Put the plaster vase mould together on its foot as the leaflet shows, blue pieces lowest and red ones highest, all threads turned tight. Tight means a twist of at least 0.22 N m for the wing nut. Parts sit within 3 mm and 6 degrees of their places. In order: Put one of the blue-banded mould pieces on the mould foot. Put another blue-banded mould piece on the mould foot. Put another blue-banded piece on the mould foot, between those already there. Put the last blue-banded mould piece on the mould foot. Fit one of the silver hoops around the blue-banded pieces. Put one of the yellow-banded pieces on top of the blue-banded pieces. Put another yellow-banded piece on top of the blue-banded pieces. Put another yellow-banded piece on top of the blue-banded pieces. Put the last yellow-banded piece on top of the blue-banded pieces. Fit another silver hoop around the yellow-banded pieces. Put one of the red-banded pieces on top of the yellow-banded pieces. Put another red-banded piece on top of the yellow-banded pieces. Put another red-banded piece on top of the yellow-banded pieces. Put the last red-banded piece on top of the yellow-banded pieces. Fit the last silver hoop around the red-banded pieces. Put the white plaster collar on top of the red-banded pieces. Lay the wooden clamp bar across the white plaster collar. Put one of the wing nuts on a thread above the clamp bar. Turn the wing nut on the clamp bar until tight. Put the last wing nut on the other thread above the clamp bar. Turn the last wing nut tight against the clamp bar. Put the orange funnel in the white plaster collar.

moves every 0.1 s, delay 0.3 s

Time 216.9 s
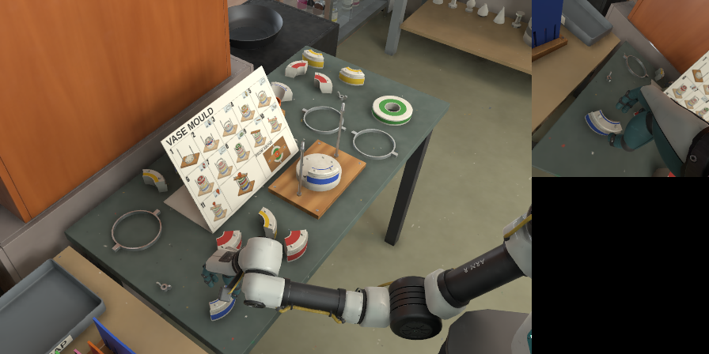C546 R479769413500600500419500559048t515515624i523578626m506579626r490540566l479539560e575726376

R501516499
R501508499
hold
hold
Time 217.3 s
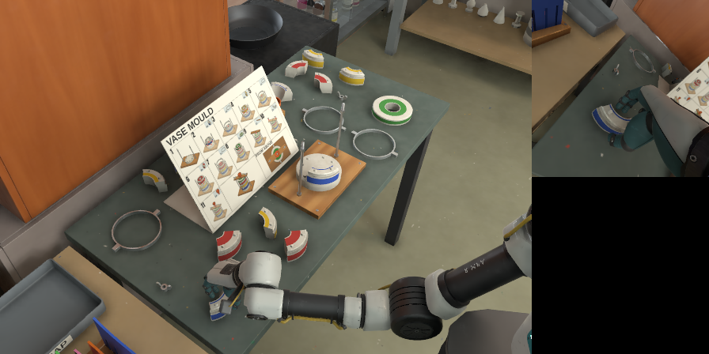C546 R478780413500600500419500559048t515515624i523578626m506579626r490540566l479539560e575726376

Rt500507500i500493500m500494500
Rt500513500i500487500m500488500
Ri500487500m500488500
Rt500511500i500493500m500489500
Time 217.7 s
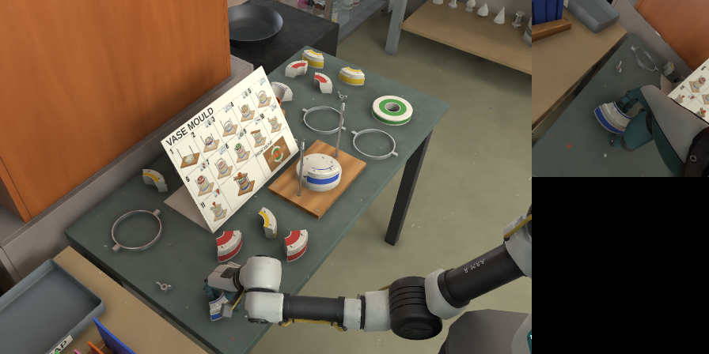C546 R478782413500600500419500559046t515516624i523577626m506577626r490540566l479539560e575726376

Rt501503499i500498499m500499499
Rt502512496i499495498m500497497r500500497l500500498
Rt502520494i499492497m500493496
Ri499491497r500500497l501500497
